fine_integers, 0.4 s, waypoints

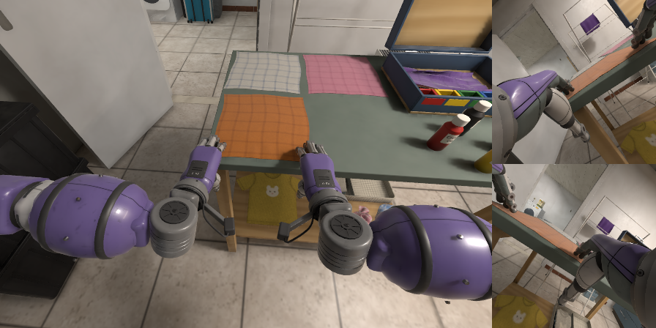R 497 -100 -18, 57 3 -82, 82 4 58, 95, tips 15 -8 124, 21 102 125, 4 102 125, -12 102 122. L 497 102 -18, 57 -3 -82, -82 4 -57, 95, tips 15 8 124, 21 -102 126, 4 -102 125, -13 -101 122. Base. Head 5 52. Camera 190 7 393, 61 5 -79, 9 -100 0
49715,-9973,-1794,18249,19283,6117,9483,1480,-802,12428,2116,10168,12525,401,10193,12492,-1240,10204,12163,49717,10202,-1757,-18295,19242,-6073,9472,1491,796,12430,2117,-10162,12553,390,-10190,12545,-1274,-10131,12198,0,0,0,876,9070

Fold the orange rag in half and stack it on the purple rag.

49007,-10043,-1880,18255,19285,6109,9457,1486,-804,12431,2109,10177,12555,407,10177,12505,-1234,10224,12159,48990,10231,-1853,-18306,19239,-6060,9388,1498,794,12435,2112,-10087,12575,394,-10045,12546,-1266,-10184,12186,3,-8,0,894,9068
